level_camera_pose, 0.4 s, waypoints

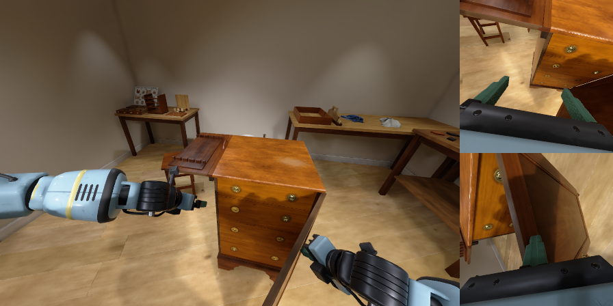R 230 489 253, -15 76 63, 58 58 -57, 0. L -149 441 412, 19 75 63, 96 0 -29, 106. Base. Head 13 30. Camera 1354, 0 50 87, 100 0 0
R557622313485576563558558443000 L463610353519575563596500471106 B500500500 E500500

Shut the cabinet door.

R540622331489575565553560440000 L450609349519576562595500470110
